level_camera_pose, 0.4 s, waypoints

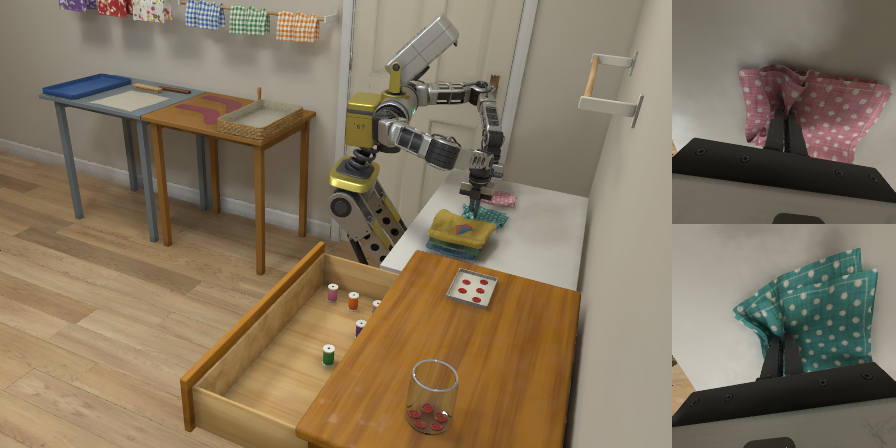R 531 868 1793, 4 99 10, 91 1 -41, 5. L 609 869 1971, -4 99 -10, 91 0 -41, 4. Base. Camera 1644, 2 46 89, 100 -5 0
R633717698504599510591501459005 L652717743496599490591500459004 B500500500

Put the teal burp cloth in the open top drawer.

R643681694505599509591500459003 L662680738496599490591500459002
